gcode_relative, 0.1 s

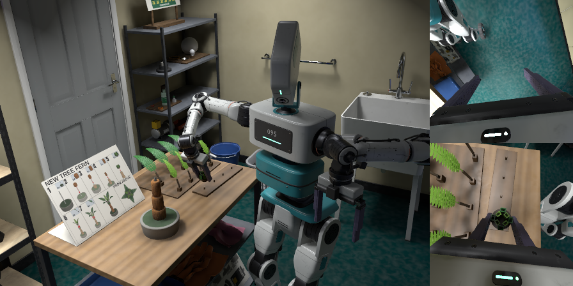R 198 -403 87, -41 -11 -91, -27 96 0, 56. L 309 429 288, 0 0 -100, 0 100 0, 128. Base. Camera 1244 1037 1069, -56 -72 -41, -78 63 -4

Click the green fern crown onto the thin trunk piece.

T1 G91 G1 X6.0 Y2.5 Z8.5 A0.0 B0.0 C-3.0 S45.7
